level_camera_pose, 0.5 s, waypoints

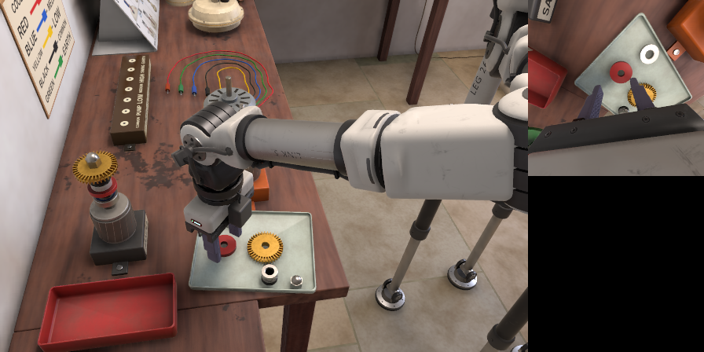R -59 566 428, 1 100 1, 52 -1 86, 49. Camera 609, 1 70 72, 100 -1 0
R485641357501600501552499586049

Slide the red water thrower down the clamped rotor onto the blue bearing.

R484647361
